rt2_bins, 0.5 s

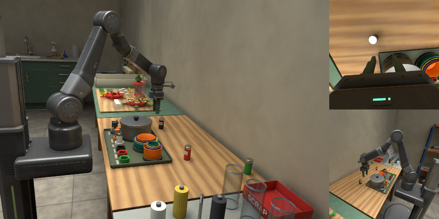R 535 174 128, 0 0 -100, -1 -100 0, 47. Base. Camera 142 -1135 533, 31 91 -28, 95 -30 6

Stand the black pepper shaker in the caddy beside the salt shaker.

0 163 153 106 128 128 128 146 128 128 128
